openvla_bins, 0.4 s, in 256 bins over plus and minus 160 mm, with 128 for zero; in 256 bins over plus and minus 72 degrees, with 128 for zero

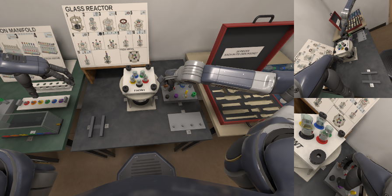R 116 -65 622, 0 54 84, -22 -82 53, 33, tips 15 23 124, 23 71 125, 6 71 125, -10 41 66, -21 40 59. L -322 -34 394, 0 54 84, -86 43 -27, 96, tips 15 11 123, 24 -105 124, 6 -105 125, -10 -40 66, -22 -39 59. Base. Camera 608, 0 -54 -84

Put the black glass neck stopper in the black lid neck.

136 151 168 128 126 125 88 128 128 128 128 128 128 128 128 128 128 128 128 128 128 128 128 128 128 128 128 128 255 128 128 128 128 128 128 128 128 128 128 128 128 128 128 128 128 128 128
